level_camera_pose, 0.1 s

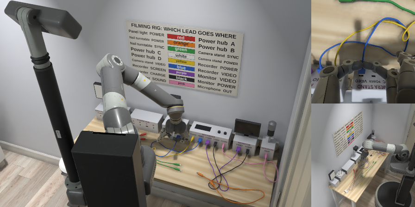R 44 1265 1374, 2 98 19, -94 -4 33, 0, tips 0 -13 158, 30 100 174, 0 8 160, -30 97 175. Base. Camera 1312, -3 59 81, 100 6 0
R511816594502598519406496533000t500500500i500500500m500500500r500500500 B500500500

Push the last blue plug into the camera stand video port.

Rt500504498i500496501m500493497r500498501
